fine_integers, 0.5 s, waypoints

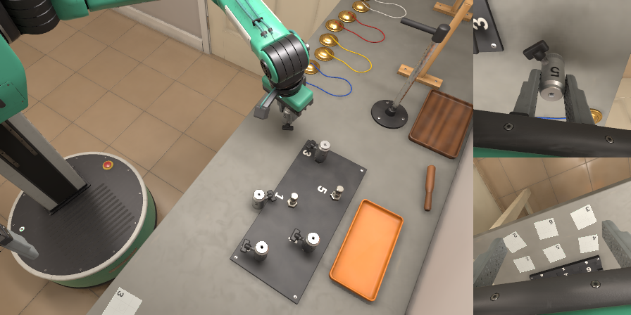R 551 -75 240, 0 0 -100, 0 100 0, 110. L 582 555 65, 1 25 -97, -100 5 1, 27. Camera 845 105 694, -36 36 -86, 72 70 -1
55127,-7528,23971,8,-31388,36,11000,58162,55524,6473,-20268,21410,2688,2713

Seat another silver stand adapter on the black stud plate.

55095,-7585,23966,-3,-31398,23,11000,61941,54129,12548,-16211,24397,2131,3
